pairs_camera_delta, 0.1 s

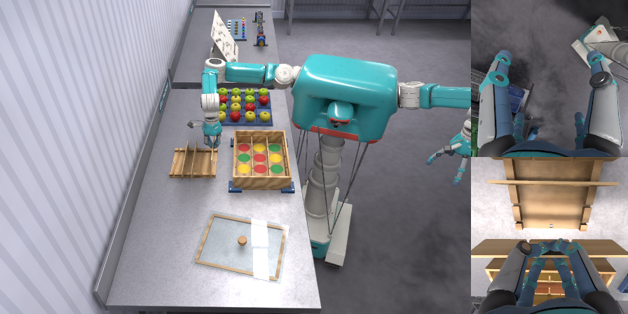R -96 -51 1481, 1 75 66, 71 -47 53, 2, tips 0 -7 122, 8 0 123, 0 8 123, -8 0 123. L 703 33 1113, 0 75 67, -94 -23 25, 126, tips 0 73 123, 73 0 123, 0 -73 123, -73 0 123. Base. Camera 1067, 0 -74 -67

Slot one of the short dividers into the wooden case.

R: position x=+20 y=-11 z=-20 rotation rx=+0.0 ry=-4.4 rz=-4.0 grip=-2 thumb thumb_x=+0 thumb_y=+27 thumb_z=-24 index index_x=-37 index_y=+0 index_z=-40 middle middle_x=+0 middle_y=-38 middle_z=-39 ring ring_x=+38 ring_y=+0 ring_z=-41 | L: position x=+0 y=+0 z=+0 | base forward=+0 left=+0 turn_left=+0.0
